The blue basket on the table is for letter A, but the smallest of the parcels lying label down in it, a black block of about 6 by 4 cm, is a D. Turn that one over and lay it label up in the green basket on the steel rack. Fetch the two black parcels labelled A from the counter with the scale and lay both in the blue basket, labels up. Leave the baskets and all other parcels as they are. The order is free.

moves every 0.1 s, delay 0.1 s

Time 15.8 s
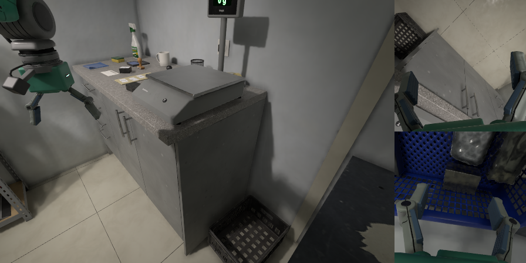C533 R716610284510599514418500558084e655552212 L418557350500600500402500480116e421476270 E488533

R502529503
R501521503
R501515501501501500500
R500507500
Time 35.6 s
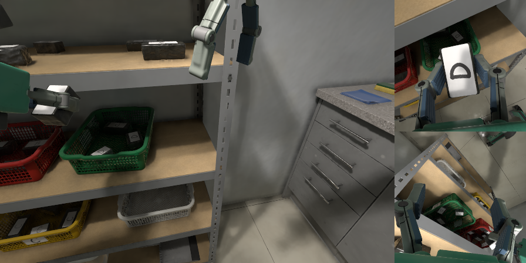C534 R508517318489599509432500427090e593490308 L438535324505556583600500494039e369480233 E488533

hold
hold
hold
R501501499 L501501499
R501507499e499509501 L501507499e500509502
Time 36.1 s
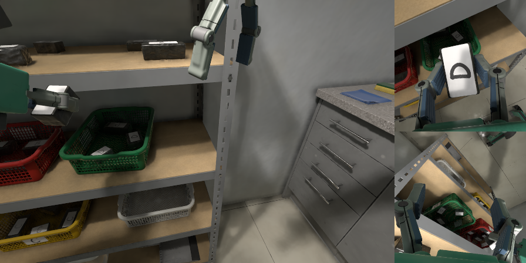C534 R508517317489599509432500427090e594490308 L438535324505556583600500494039e369480233 E488533

R501515499e499517501 L501514499e500517501
R501522499e499523501 L500521499e500523501
R500525499e500524502 L500525499e500523503
R501524499e500524502 L501524499e500523503
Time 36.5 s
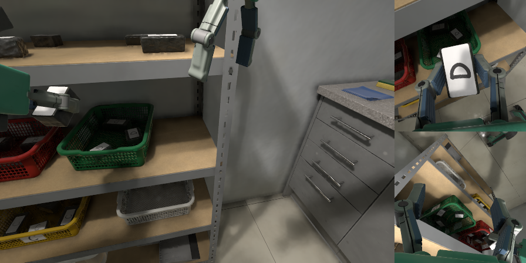C534 R508518317490599509432500427090e594492308 L438535324505556583600500494039e369481234 E488533

R501522499e500523501 L501522499e500523503
R501520499e500522500 L501520499e500522502
R501519499e499522501 L501519499e500521501
R501519499e499522501 L501518499e501521501
